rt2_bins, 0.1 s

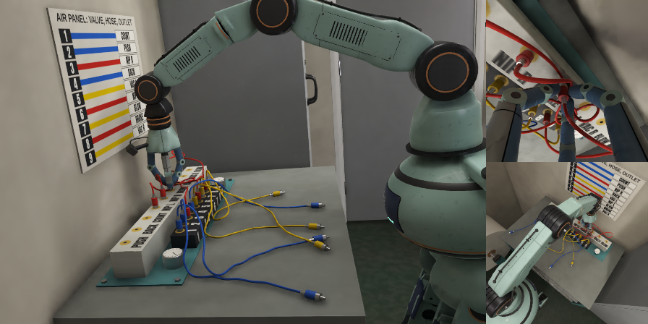R 658 -62 938, 2 -9 -100, 36 -93 10, 12, tips 0 -19 146, 10 6 145, -10 7 145. Base. Camera 252 1001 1271, 18 -95 -26, -98 -16 -11

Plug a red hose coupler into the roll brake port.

0 127 128 132 128 128 128 215 128 128 128 128 128 128 127 128 128 128 128 128
